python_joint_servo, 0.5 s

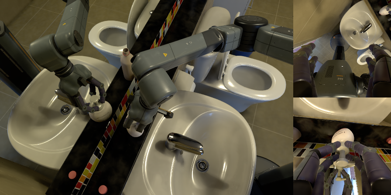R joints 16 65 -5 102 -127 94 139, 600 -475 130, 25 -22 -94, 62 79 -2, 9, tips 22 -12 176, 22 17 178, -22 19 176, -22 -17 177. L joints 161 23 -102 105 156 -93 166, 362 -48 524, 0 0 -100, 0 -100 0, 151, tips 22 88 176, 22 -88 176, -22 -88 176, -22 88 176. Torso joints 813. Camera 647 -156 856, -14 -46 -88, -93 37 -4
right.servo_j([0.285, 1.143, -0.095, 1.779, -2.214, 1.648, 2.422])
right.gripper.move(0.009)
right.move_thumb(0.022, -0.012, 0.176)
right.move_index(0.022, 0.017, 0.178)
right.move_middle(-0.022, 0.019, 0.176)
right.move_ring(-0.022, -0.017, 0.177)
left.servo_j([2.801, 0.393, -1.785, 1.833, 2.727, -1.617, 2.905])
left.gripper.move(0.151)
left.move_thumb(0.022, 0.088, 0.176)
left.move_index(0.022, -0.088, 0.176)
left.move_middle(-0.022, -0.088, 0.176)
left.move_ring(-0.022, 0.088, 0.176)
torso.move(0.813)

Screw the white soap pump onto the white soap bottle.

right.servo_j([0.287, 1.133, -0.109, 1.764, -2.211, 1.654, 2.425])
right.gripper.move(0.000)
right.move_thumb(0.020, -0.010, 0.176)
right.move_index(0.022, 0.011, 0.176)
right.move_middle(-0.022, 0.012, 0.175)
right.move_ring(-0.022, -0.011, 0.177)
left.servo_j([2.796, 0.384, -1.786, 1.821, 2.725, -1.620, 2.902])
torso.move(0.812)
